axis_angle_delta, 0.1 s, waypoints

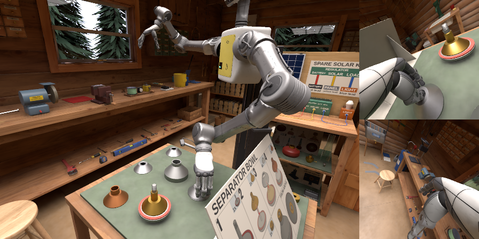R 564 -300 569, 1 0 -100, 100 0 1, 104, tips 9 -10 133, 25 112 135, 7 113 135, -11 113 131. L 367 529 39, 2 19 -98, -12 -97 -20, 13, tips 16 -33 134, 25 -61 136, 7 -63 135, -11 -56 132. Base. Camera 521 1078 525, -12 -94 -33, -99 12 2

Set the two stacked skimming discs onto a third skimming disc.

right position: 0.0 0.0 0.0; rotation: 0.35 0.92 0.15 0.5
left position: -0.1 -0.1 0.0; rotation: 0.98 0.19 -0.04 0.5; gripper: 1.2; thumb: 0.0 -0.1 0.0; index: 0.0 0.3 0.0; middle: 0.0 0.0 0.0; ring: 0.0 0.0 0.0
base: 0.1 0.0 -0.1
